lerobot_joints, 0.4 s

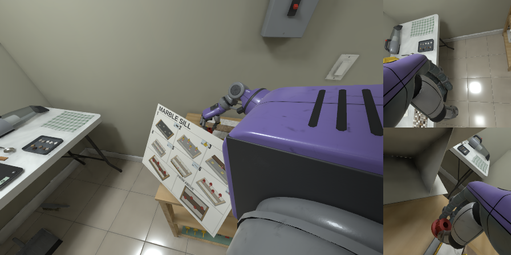R joints 3 61 29 91 91 -75 -53, 377 -484 113, 0 0 -100, 78 62 0, 15, tips 14 29 124, 25 60 126, 6 57 124, -11 43 56. L joints 137 20 -60 21 68 -116 -28, 558 292 503, -37 21 -91, -79 44 42, 30, tips 15 -24 125, 23 -69 125, 6 -69 125, -10 -40 66. Torso joints 472. Base. Head -49 41. Camera 122 -63 548, 50 -56 -66, -75 -66 0
{"right_j1.pos": 2.5, "right_j2.pos": 60.9, "right_j3.pos": 29.5, "right_j4.pos": 91.3, "right_j5.pos": 91.5, "right_j6.pos": -74.9, "right_j7.pos": -53.0, "right_grip.pos": 15, "right_thumb_x.pos": 14.4, "right_thumb_y.pos": 29.3, "right_thumb_z.pos": 123.7, "right_index_x.pos": 24.6, "right_index_y.pos": 60.2, "right_index_z.pos": 125.6, "right_middle_x.pos": 5.6, "right_middle_y.pos": 57.4, "right_middle_z.pos": 124.1, "right_ring_x.pos": -10.8, "right_ring_y.pos": 43.0, "right_ring_z.pos": 55.8, "left_j1.pos": 136.9, "left_j2.pos": 20.3, "left_j3.pos": -60.5, "left_j4.pos": 21.2, "left_j5.pos": 68.0, "left_j6.pos": -115.7, "left_j7.pos": -27.6, "left_grip.pos": 31, "left_thumb_x.pos": 15.2, "left_thumb_y.pos": -24.4, "left_thumb_z.pos": 124.6, "left_index_x.pos": 23.4, "left_index_y.pos": -69.1, "left_index_z.pos": 124.9, "left_middle_x.pos": 5.9, "left_middle_y.pos": -69.2, "left_middle_z.pos": 125.2, "left_ring_x.pos": -10.1, "left_ring_y.pos": -40.2, "left_ring_z.pos": 65.8, "t1.pos": 471.7, "forward.pos": 0.0, "left.pos": 0.0, "turn_left.pos": 0.0, "pan.pos": -48.6, "tilt.pos": 41.3}

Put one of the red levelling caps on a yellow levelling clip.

{"right_j1.pos": 7.9, "right_j2.pos": 62.8, "right_j3.pos": 24.7, "right_j4.pos": 85.1, "right_j5.pos": 90.4, "right_j6.pos": -71.9, "right_j7.pos": -50.2, "right_grip.pos": 0, "right_thumb_x.pos": 17.9, "right_thumb_y.pos": 49.7, "right_thumb_z.pos": 116.8, "right_index_x.pos": 21.1, "right_index_y.pos": 46.5, "right_index_z.pos": 120.7, "right_middle_x.pos": 5.5, "right_middle_y.pos": 49.8, "right_middle_z.pos": 120.7, "right_ring_x.pos": -10.8, "right_ring_y.pos": 43.0, "right_ring_z.pos": 55.8, "left_j1.pos": 137.1, "left_j2.pos": 20.0, "left_j3.pos": -60.6, "left_j4.pos": 20.5, "left_j5.pos": 67.9, "left_j6.pos": -115.5, "left_j7.pos": -28.0, "left_grip.pos": 31, "left_thumb_x.pos": 15.4, "left_thumb_y.pos": -24.1, "left_thumb_z.pos": 124.7, "left_index_x.pos": 23.4, "left_index_y.pos": -69.1, "left_index_z.pos": 124.9, "left_middle_x.pos": 5.9, "left_middle_y.pos": -69.4, "left_middle_z.pos": 125.8, "left_ring_x.pos": -10.1, "left_ring_y.pos": -40.2, "left_ring_z.pos": 65.9, "t1.pos": 471.7, "forward.pos": 0.2, "left.pos": 0.1, "turn_left.pos": 0.0, "pan.pos": -48.4, "tilt.pos": 41.3}
